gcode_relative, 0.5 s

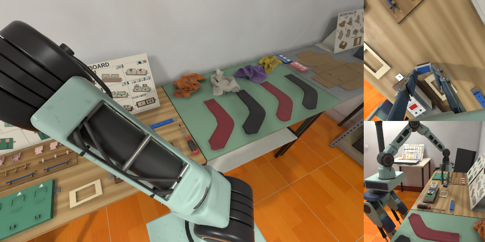R 464 262 72, 0 0 -100, 93 -37 0, 43. Base. Camera -8 106 688, 60 -25 -76, -38 -93 0

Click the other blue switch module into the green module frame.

G91 G1 X-30.0 Y-81.3 Z63.4 A0.0 B0.0 C8.2 S33.6
